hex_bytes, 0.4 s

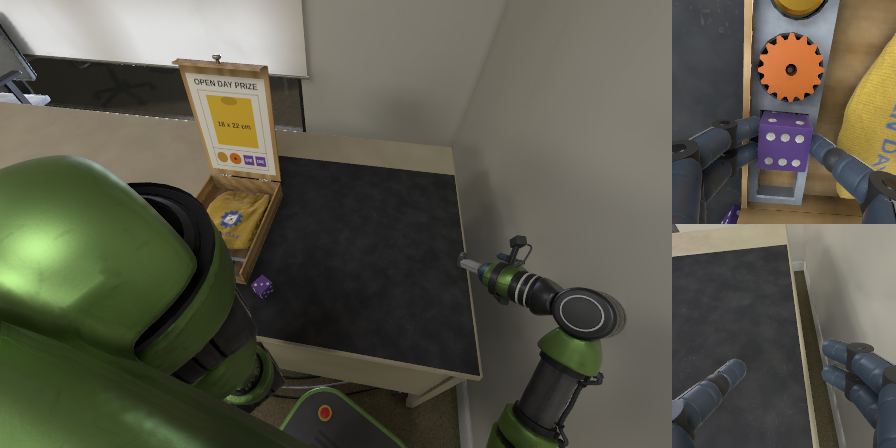R 334 558 338, 13 65 75, 99 0 -17, 62, tips 0 -40 145, 12 39 147, -12 39 147. L -335 667 407, 0 100 0, 17 0 99, 35, tips 0 26 145, 12 -26 146, -12 -26 146. Base. Head 35 52. Camera 717, 0 78 62, 100 0 0

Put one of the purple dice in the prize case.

80080080080080080081F8008008008008008008008008007FE7FE84D800800800D73800800800800800800800800800800800800800800
